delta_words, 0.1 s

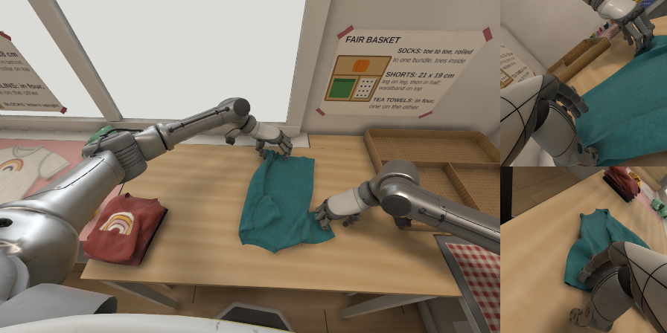R 259 633 274, 14 99 0, -99 14 2, 41, tips 14 22 134, 25 79 135, 6 80 135, -11 81 131. L 89 609 526, 26 97 -4, -95 26 15, 58, tips 13 -14 134, 25 -88 135, 7 -87 135, -11 -88 132. Base. Head 9 52. Camera 1493, 0 79 62, 100 0 0

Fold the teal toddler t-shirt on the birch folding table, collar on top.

R right 1 down 1 tipaway 0 close 1t500500500i500501501m500500500r500500501 L right 1 away 3t500500500i500500500m500500500r500500500 B500500500
